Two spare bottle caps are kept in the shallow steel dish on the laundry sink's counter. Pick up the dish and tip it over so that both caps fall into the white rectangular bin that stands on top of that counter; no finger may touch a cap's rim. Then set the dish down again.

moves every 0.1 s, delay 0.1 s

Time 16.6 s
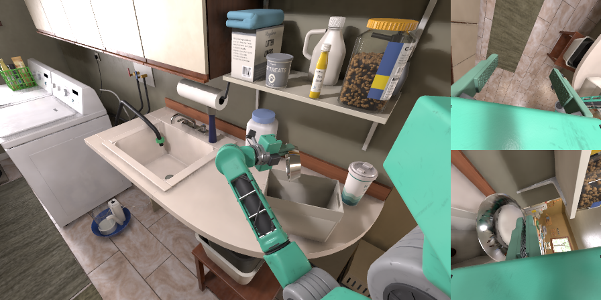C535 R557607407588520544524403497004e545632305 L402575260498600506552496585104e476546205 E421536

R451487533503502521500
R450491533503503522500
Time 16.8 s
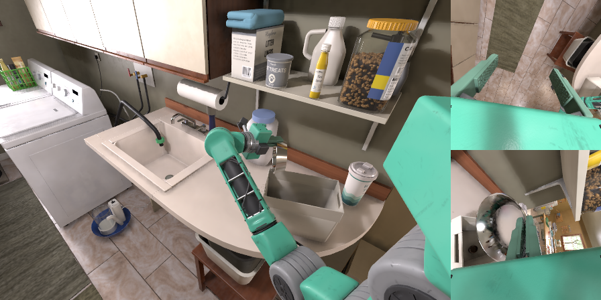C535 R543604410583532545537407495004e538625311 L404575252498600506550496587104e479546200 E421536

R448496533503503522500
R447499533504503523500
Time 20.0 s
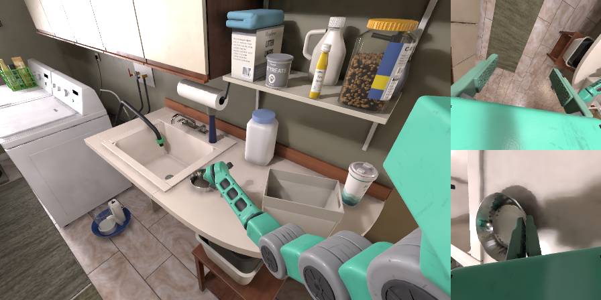C535 R485691442490579561589534469011e536628321 L404576252498600506550496587104e479546200 E421536

hold
hold
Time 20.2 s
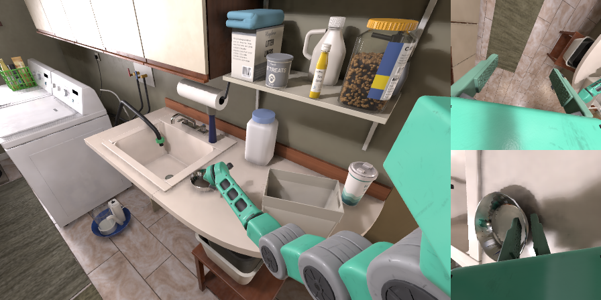C535 R490691447492579561588534467028e537628325 L402575260498600506552496585104e476546205 E421536

hold
R500497499
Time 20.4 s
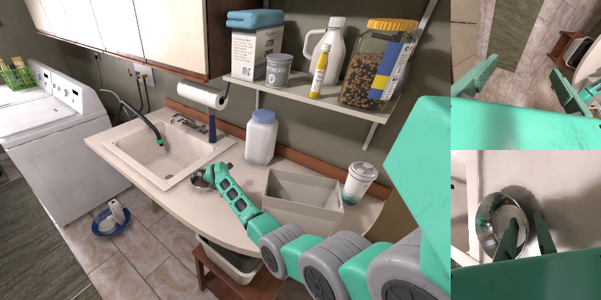C535 R485691442490579561589534470030e536628321 L404576252498600506550496587104e479546200 E421536

R500494497
R501489492
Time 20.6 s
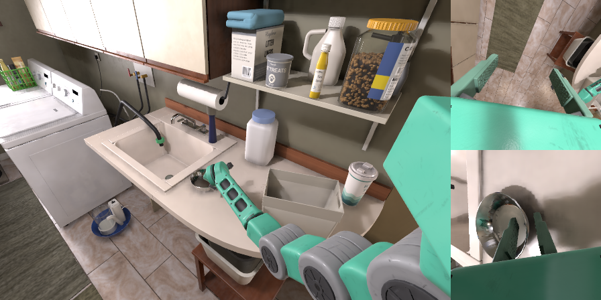C535 R485690441490579561589534470030e536628321 L404576252498600506550496587104e479546200 E421536

R502482485
R503475478
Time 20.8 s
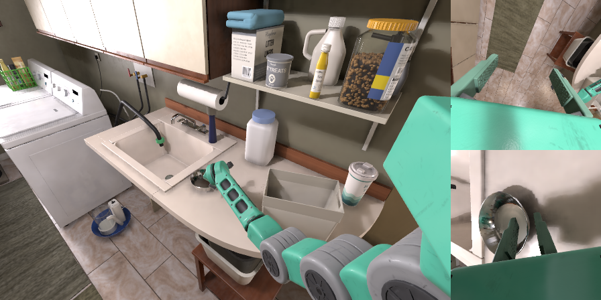C535 R486687438490579561589534470030e538631318 L404576252498600506550496587104e479546200 E421536

R504468473
R505465468
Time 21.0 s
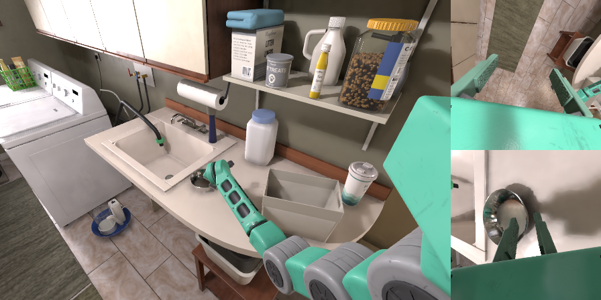C535 R486681433490579561589535470030e540634313 L404576252498600506550496587104e479546200 E421536

R506465465
R506469466
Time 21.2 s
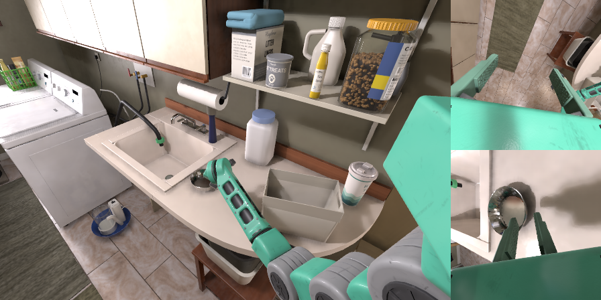C535 R488674426490579561589535470030e542637307 L404576252498600506550496587104e479546200 E421536

R507475471
R505482478
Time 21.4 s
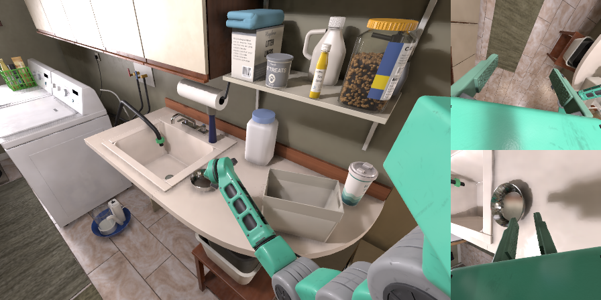C535 R489668420490579561589535470030e544639303 L404576252498600506550496587104e479546200 E421536

R503489484
R501494491
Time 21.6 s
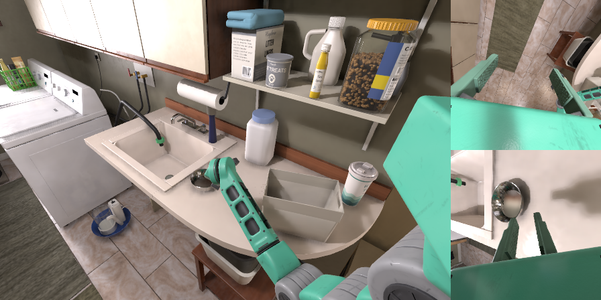C535 R490665417490579561589535470030e545640301 L404576252498600506550496587104e479546200 E421536

hold
hold
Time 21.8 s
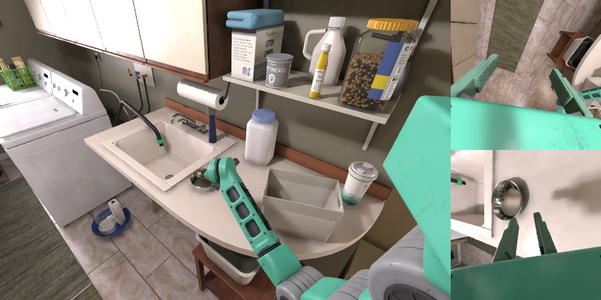C535 R490665416490579561589534470030e546640300 L404576252498600506550496587104e479546200 E421536

hold
hold
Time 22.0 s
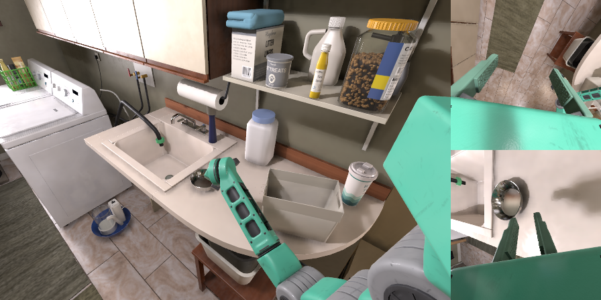C535 R490665416490579561589534470030e545640300 L404576252498600506550496587104e479546200 E421536

hold
hold
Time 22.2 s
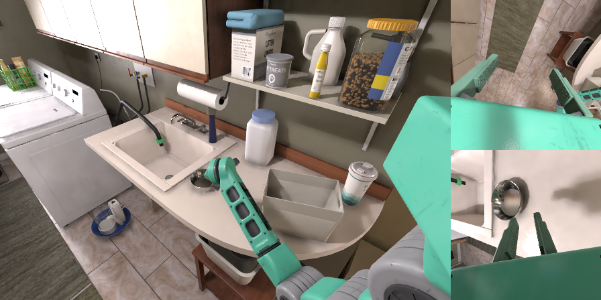C535 R490665416490579561589534470030e545640300 L404576252498600506550496587104e479546200 E421536

hold
hold
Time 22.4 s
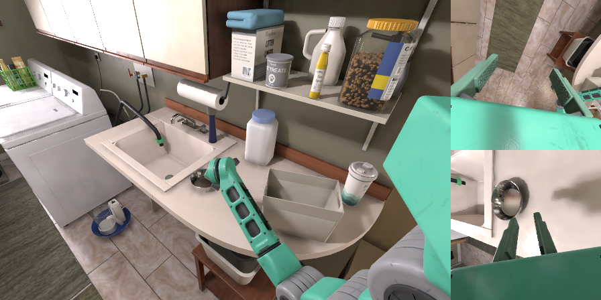C535 R490665416490579561589534470030e545640300 L404576252498600506550496587104e479546200 E421536

hold
